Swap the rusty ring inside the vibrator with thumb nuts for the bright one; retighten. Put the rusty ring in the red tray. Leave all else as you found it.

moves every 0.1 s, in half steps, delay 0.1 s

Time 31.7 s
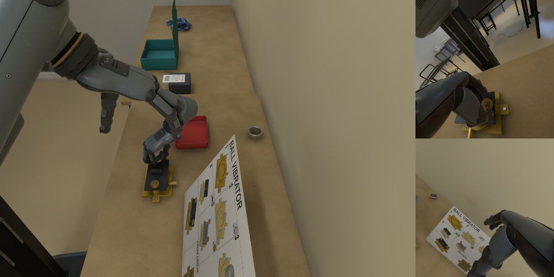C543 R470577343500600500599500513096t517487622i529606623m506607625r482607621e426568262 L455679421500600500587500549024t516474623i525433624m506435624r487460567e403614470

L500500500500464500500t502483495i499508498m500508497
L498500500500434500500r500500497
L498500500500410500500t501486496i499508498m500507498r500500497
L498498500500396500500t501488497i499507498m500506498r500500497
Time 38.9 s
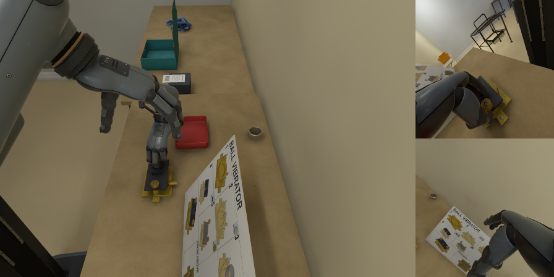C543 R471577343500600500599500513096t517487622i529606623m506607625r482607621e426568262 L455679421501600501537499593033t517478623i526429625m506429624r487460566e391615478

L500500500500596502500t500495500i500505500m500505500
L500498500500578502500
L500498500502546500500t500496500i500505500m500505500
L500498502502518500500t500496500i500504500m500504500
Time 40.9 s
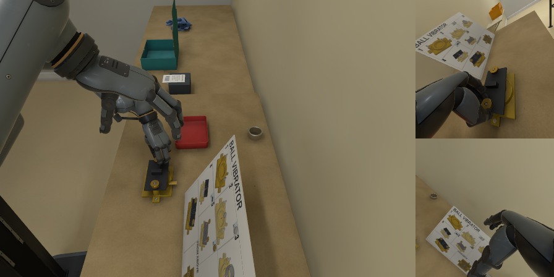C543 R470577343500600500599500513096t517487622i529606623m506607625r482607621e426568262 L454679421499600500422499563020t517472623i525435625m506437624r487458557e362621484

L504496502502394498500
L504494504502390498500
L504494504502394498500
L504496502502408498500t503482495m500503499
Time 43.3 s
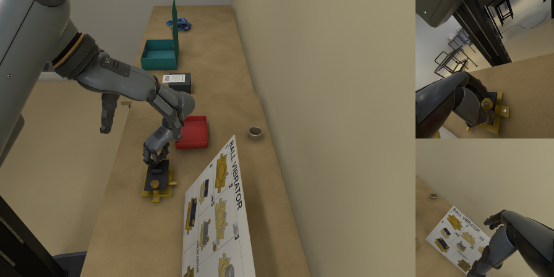C543 R471577343500600500599500513096t517487622i529606623m506607625r482607621e426568262 L455679421500600500583500556026t517474624i525431625m506432625r487460566e401615471

L500500500500518500500t500499500i500502500m500501500
Lt501494498i500505499m500503499
Lt501487496i499507497m500505497r500500497
L500500500500498502500t502482495i499510497m500508497
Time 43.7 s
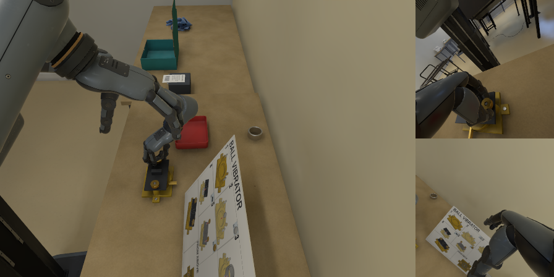C543 R470577343500600500599500513096t517487622i529606623m506607625r482607621e426568262 L455679421500600500587500549021t517472623i525434625m506435624r487460566e403615470

L500498500500472500500r500500497
L498498498500442500500t502483495i499510498r500500497
L498498498500416500500i499511497r500500497
L498498498500398500500i499510497
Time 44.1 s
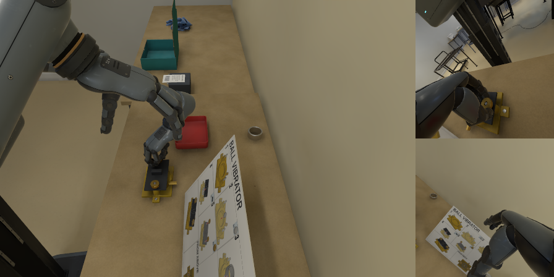C543 R471577343500600500599500513096t517487622i529606623m506607625r482607621e426568262 L455679421500600501561500579019t517471623i525434625m506436624r487460562e395616475

L498500498500392500500r500500497e415492551
L500498498500392498500
L500498498500390498500
L500500498500390498500r500499498e412502524
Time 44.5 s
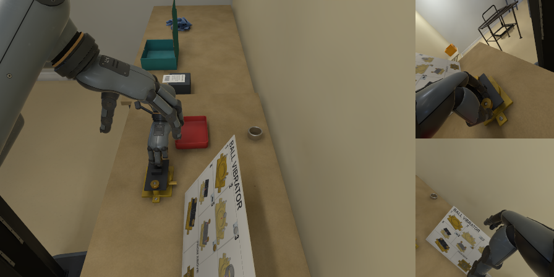C543 R470577343500600501599500513096t517487622i529606623m506607625r482607621e426568262 L455679422500600501482499598019t516471623i525435624m506436624r487460559e377614485

L502498500500394500500e416530503
L504496500498398498500
L504496500500398498500r500499499e428572464
L504496500500394498500
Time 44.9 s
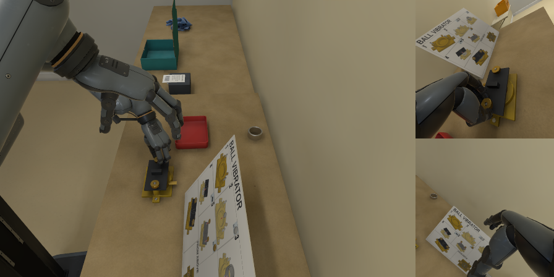C543 R470577343500600500599500513096t517487622i529606623m506607625r482607621e426568262 L454679421498600500413499549020t516472623i525435624m506437624r487458557e360624482

L506494501502392498500
L506494503502390498500
L506494503502398498500
L504496504504412500500i499508498m500504499r500499500
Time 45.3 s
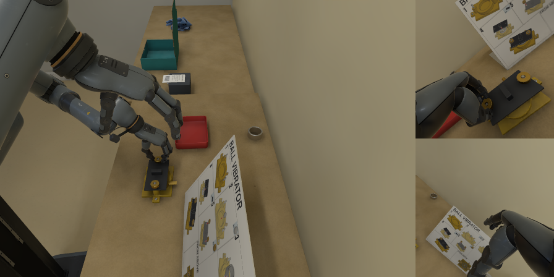C543 R470577343500600500599500513096t517487622i529606623m506607625r482607621e426568262 L454679421500600499403499474020t516473623i525436624m506438624r487458557e353643463

L504496504504442500500t501491498i500504499m500502499
L504494504502476500500t500499500i500499500m500499500r500501500
L504494504502514500500t501500500i500498500r500501500
L504496504502550500500t501500500i500497500m500498500
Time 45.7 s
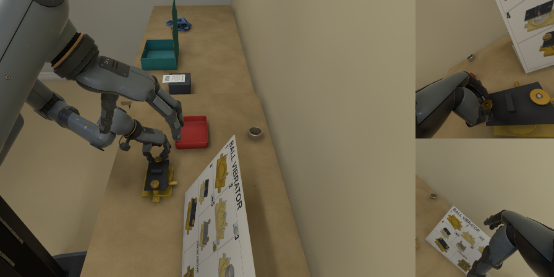C543 R470577343500600500599500513096t517487622i529606623m506607625r482607621e425568262 L455678421501600500405500468024t516476624i525435624m506437624r487458557e354647457

L502500502502578502500t500500499i500497500m500497500e492448579
L500504500502598502500t500501499i500496500m500496500
L500504500502610500500t500502499i500496500m500494500r500501504
L500504498500614500500m500494501r500501505
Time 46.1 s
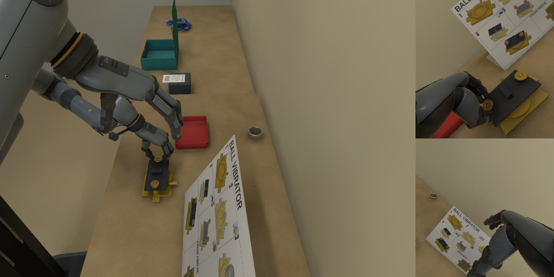C543 R470577343500600500599500513096t517487622i529606623m506607625r482607621e426568262 L455679421500600501408500540030t516478623i526430624m506432624r487459558e355632476

L498502498500610502500i500498500r500501505
L498502500500606502500r500501506e573414546
L500502502500602502500
L500500502498604500500r500500504
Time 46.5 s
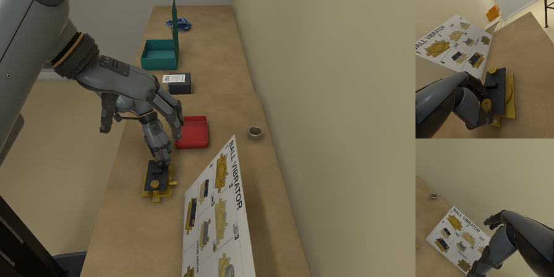C543 R471577343500600500599500513096t517487622i529606623m506607625r482607621e426568262 L455679421500600502454498589033t516478623i526429624m506429625r487460565e370615486

L500498502498608500500
L500498500498612502500
L500498498500612502500
L500500498500614502500
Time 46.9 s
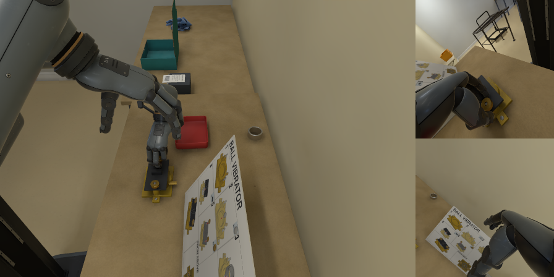C543 R471577343500600500599500513096t517487622i529606623m506607625r482607621e426568262 L455679421501600501533499594033t516478623i526429624m506429625r487460566e388615480

L500500500500606502500t500497500i500503500m500504500
L500498500500592502500t500496500i500504500m500505500
L500498500500570502500m500505500
L500498502502536502500t500497501i500504500m500505500
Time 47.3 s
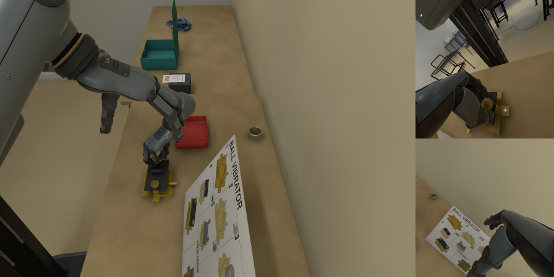C543 R471577343500600500599500513096t517487622i529606623m506607625r482607621e426568262 L455679421500600500586500551026t516475623i525432624m506434625r487460566e402615471

L498498502502512502500t500497501i500504500m500504500
Lt500497500i500499500
Lt500499500i500501500
Lt501492498i500504499m500504498r500500499
L500500500500498500500t501489497i500506498m500506497r500500497
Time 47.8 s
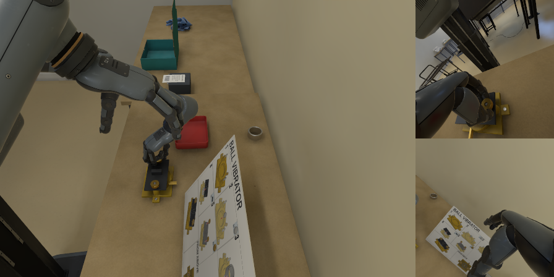C543 R471577343500600500599500513096t517487622i529606623m506607625r482607621e426568262 L455678421500600500587500549023t516473624i525433625m506436625r487460566e403615470

L500500500500474500500t501489497
L500500500500444500500t501489497i500506499m500506498r500500497
L500498500500418500500t501489497r500500497
L498498500500400498500t501488497m500506498
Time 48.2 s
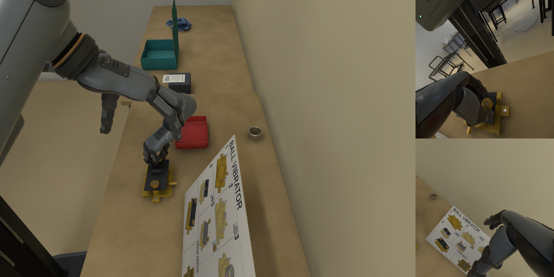C543 R471577343500600501599500513096t517487622i529606623m506607625r482607621e426568262 L455679421499600501563500578020t516472623i525434624m506436624r487460563e396616475

L498500500500392498500t502487496m500507497r500500497
L500500500498390500500t502485496i499507498m500508497r500500497e412490546
L500500500500392500500t502484496i499508498
L500500500500394498500r500499497
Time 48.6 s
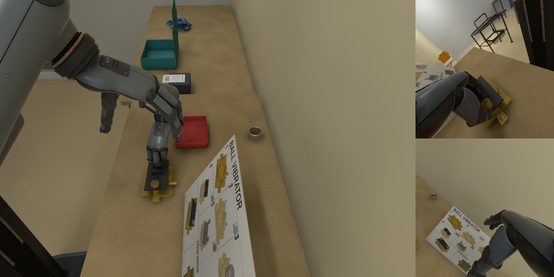C543 R470577343500600501599500513096t517487622i529606623m506607625r482607621e426568262 L455679422499600501495499600020t516471623i525434625m506437624r487460559e378614485

L500498498500396498500e414522509
L502498500500400498500e418554487
L504496500500398498500t502484495r500499499
L504496502500396498500
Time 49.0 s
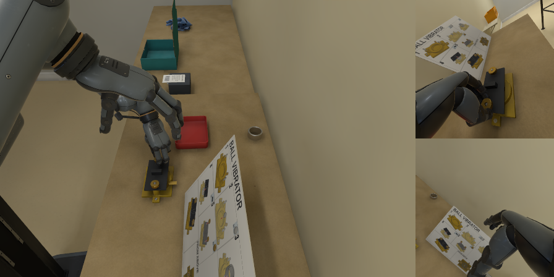C543 R470577343500600500599500513096t517487622i529606623m506607625r482607621e426568262 L454679421499600500427499568019t516472623i525435625m506437624r487459557e361623483

L504496502502394498500e449600419
L504496504502390498500
L504494504502394498500
L504494504504410500500
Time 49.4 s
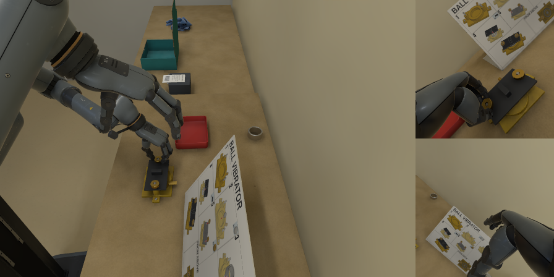C543 R470577343500600500599500513096t517487622i529606623m506607625r482607621e426568262 L454679421499600499400499495020t517473623i525435625m506438624r487458557e353643464

L504496504504436500500t501490498i500504499m500503499
L504494504502468500500t500499500i500500499m500501500
L504494504502506500500t501500500i500498500m500499500
L502496502502544500500t501500499i500497500m500498500e495474547
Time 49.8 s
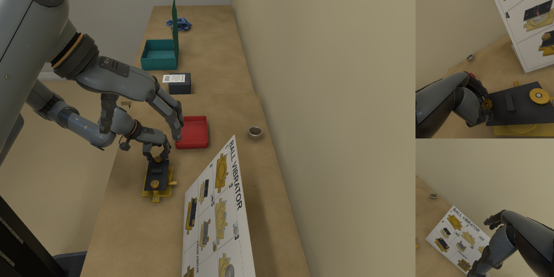C543 R471577343500600501599500513096t517487622i529606623m506607625r482607621e426568262 L454679421500600499409500458022t516476624i525436624m506438624r487458557e355648456

L500498500502574500500t500500499i500496501m500496500
L500502500502596500500t500500499i500496500m500496500
L500502500502608500500t499503500i500495500m500492500r500501503
L500502498500610500500t500503500r500502506
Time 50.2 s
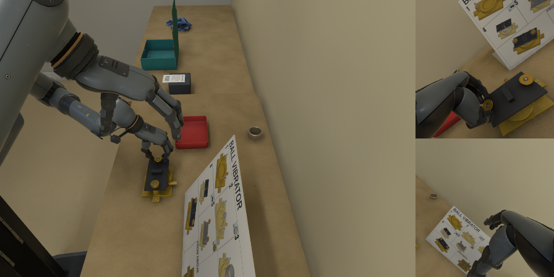C543 R470577343500600501599500513096t517487622i529606623m506607625r482607621e426568262 L454679421500600501401500516027t517477623i525432624m506435624r487458557e355634474

L500502498500606500500t500501500r500502508
L500502498500604502500
L500502500500602502500r500500504
L500500502498604500500e575468502
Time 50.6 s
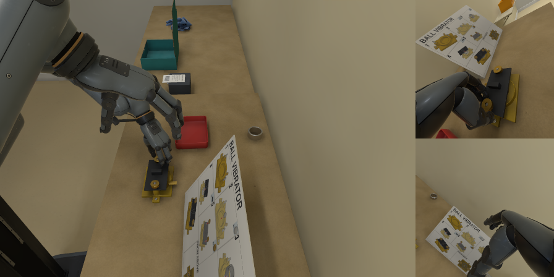C543 R470577343500600500599500513096t517487622i529606623m506607625r482607621e426568262 L455679421500600502442498581034t517478623i526428624m506429624r487460564e369615486

L498498500498606500500r500500502
L500498498498610500500
L500500500498612502500
L500498500500614502500
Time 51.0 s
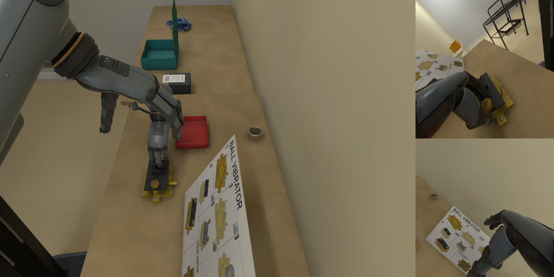C543 R470577343500600500599500513096t517487622i529606623m506607625r482607621e426568262 L455679421501600501516499599033t517478623i526428624m506429624r487460567e386615480

L500498498500612502500t500498500i500502500m500502500
L500498498500598502500t500496500i500504500m500504500
L500498500500578502500
L500498500502546502500t500496500i500504500m500504500
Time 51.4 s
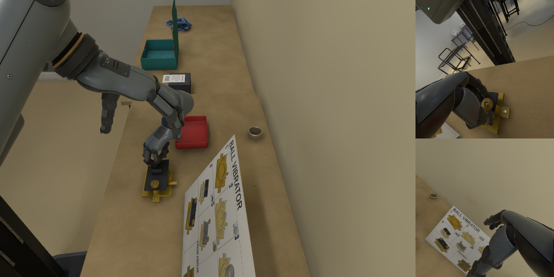C543 R471577343500600500599500513096t517487622i529606623m506607625r482607621e426568262 L455678421500600500580500560028t517476623i526431624m506431624r487460567e401615471

Lt500497500i500504500m500504500
L500500500500504500500t500497500i500504500m500504500
L500500502t500499500i500501500m500501500
Lt501493498i500503499m500502499r500499498
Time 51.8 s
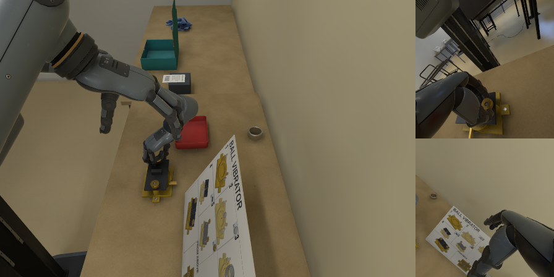C543 R470577343500600500599500513096t517487622i529606623m506607625r482607621e426568262 L455678421500600500587500549023t517473623i525433625m506435624r487460567e403615470

Lt501487497i500506498m500504498r500500497
Lt501486496i499507498m500505498
L500500500500484500500t501489497m500505498r500500497
L498500500500454500500i499507498r500500497
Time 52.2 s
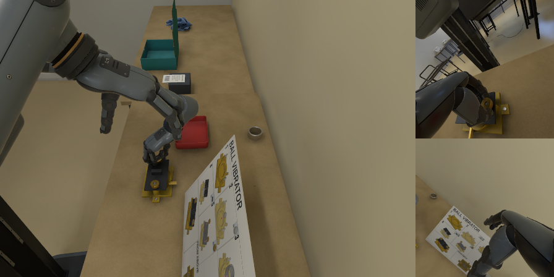C543 R471577343500600500599500513096t517487622i529606623m506607625r482607621e426568262 L455678421500600500585500553020t516471623i525433624m506435624r487460564e402615470

L498500500500424500500t502490498r500500497
L498500500500404500500r500500497
L498498500500394500500t502487497i499508498m500506498r500500497e419496551
L500498500500390500500t502485496
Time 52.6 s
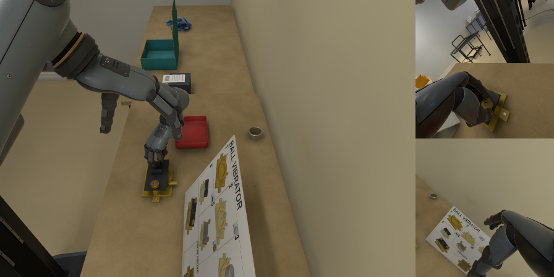C543 R471577343500600501599500513096t517487622i529606623m506607625r482607621e426568262 L455678421499600501522499597020t516471623i525434624m506436624r487460559e388616479

L500500498500390498500t503483495i499509498m500507498r500499498
L500500498500392498500r500499498
L500500498500396498500e417510515
L500498500498398498500i499510497r500499499e417540493
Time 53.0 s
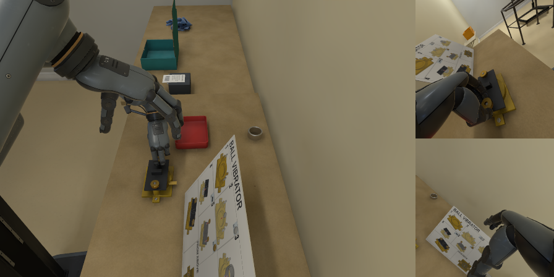C543 R470577343500600500599500513096t517487622i529606623m506607625r482607621e426568262 L455679422499600502453498588019t517471623i525434625m506437624r487459557e370615486

L502496500498404498500
L502496500500412498500
L502496500502430496500
L502496500502464496500
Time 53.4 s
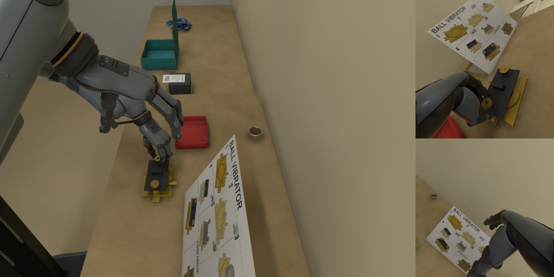C543 R470577343500600500599500513096t517487622i529606623m506607625r482607621e426568262 L454678421499600500410499543019t517471623i525434624m506437624r487458557e357628480

L504494500
L504494500500498500500
L504494500500500500500
hold
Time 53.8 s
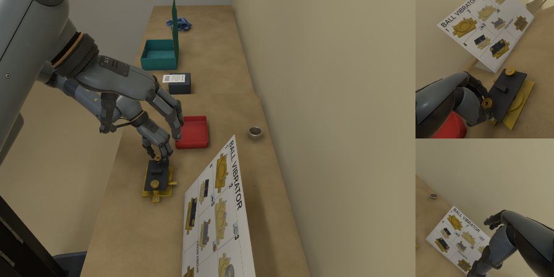C543 R470577343500600500599500513096t517487622i529606623m506607625r482607621e426568262 L454677421500600500408500539019t517472623i525434624m506437624r487458557e356629479

hold
L502482500502512500500
L502468502502526500500
L497466512502536500500
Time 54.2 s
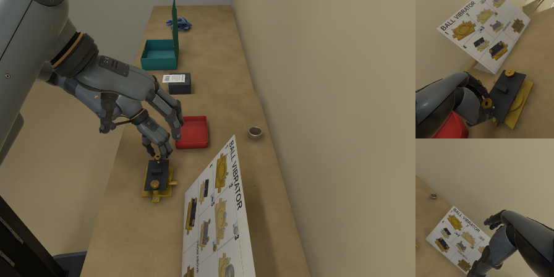C543 R471577343500600500599500513096t517487622i529606623m506607625r482607621e425568262 L455673422500600501413500550019t517471623i525434624m506437624r487458557e358625481

L487470526500544500500e506434540
L477482549500550500500e494422541
L469496566500552502500e490420535
L469512568500548502500t501483495m500505498r500499499e489434525
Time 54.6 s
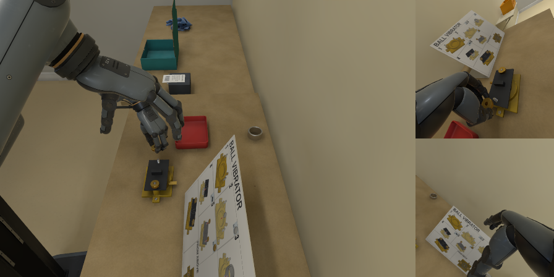C543 R470577343500600500599500513096t517487622i529606623m506607625r482607621e425568262 L450670433500600501437499577019t517471623i525434624m506437624r487458557e357609490

L474524559498542500500
L482536542498530500500
L490544523500518502500
L495546511500510502500t501486496i499508498m500504498
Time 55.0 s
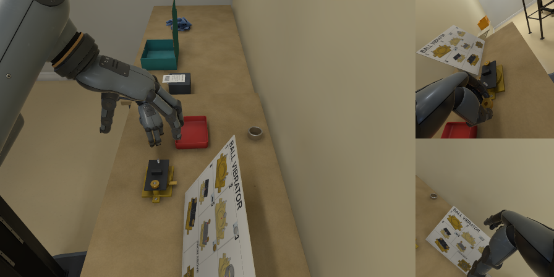C543 R471577343500600500599500513096t517487622i529606623m506607625r482607621e426568262 L446678441500600500453500588019t516471623i525434624m506437624r486457556e356606491

L498542504t501489497i500507498m500503499
L498540500
L500540500
L500536500
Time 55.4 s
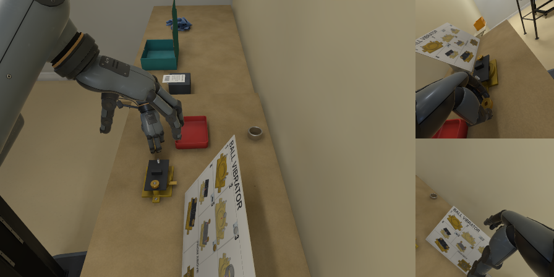C543 R471577343500600500599500513096t517487622i529606623m506607625r482607621e426568262 L446686441500600500454500589020t516471623i525434624m506436624r486457556e357611489

L500530500
L500518500t502489497
hold
Lt502488497
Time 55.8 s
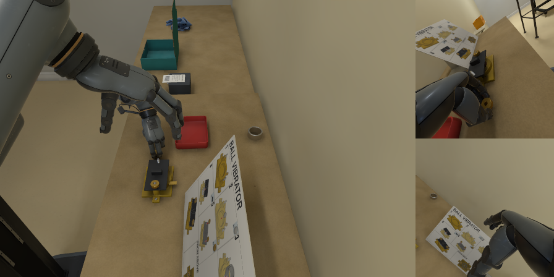C543 R470577343500600500599500513096t517487622i529606623m506607625r482607621e426568262 L446690441500600500454500589020t516472623i525434624m506436624r486457556e358613488

Lt502486496i499508498m500505498
Lt501492498i500505499m500503499
Lt500497500i500502500m500501500
Lt500501500i500499500m500499500
Lt500501500i500499500m500498500
Lt500502500i500498500m500498500
Lt500502500i500497500m500497500
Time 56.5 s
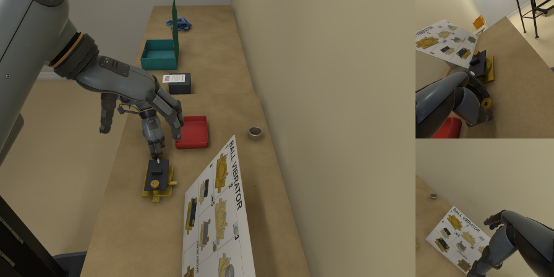C543 R471577343500600500599500513096t517487622i529606623m506607625r482607621e426568262 L446691441500600500454500589025t516474623i525432625m506434624r486457556e358613488

L500496500500502500500t500506500i501494500m500493500r500501502
L500482500500510500500m500493500r500501505
L500464500500520500500t501502500i500499500m500497500r500501505
L500452500500528500500t501504500i500497500m500496500r500501505
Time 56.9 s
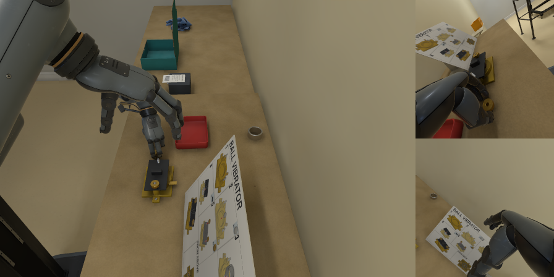C543 R470577343500600500599500513096t517487622i529606623m506607625r482607621e426568262 L446687441500600500461500592035t516479623i526427625m506428624r487458560e359612489

L500444500500534500500r500501505
L502440496500538500500r500501505
L503442488500544500500r500501504
L507452469500550500500
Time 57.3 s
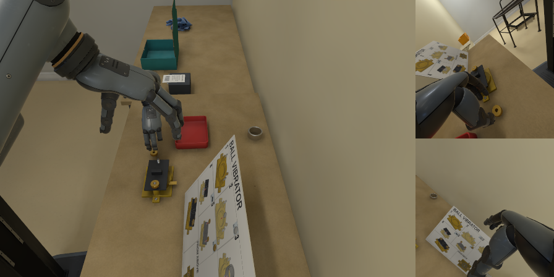C543 R470577343500600500599500513096t517487622i529606623m506607625r482607621e426568262 L446674440501600500489500599040t517482623i526425625m506425624r487460566e364608490

L511464451500554502500
L515480434500556502500
L518492424500556500500
L519498417500556500500
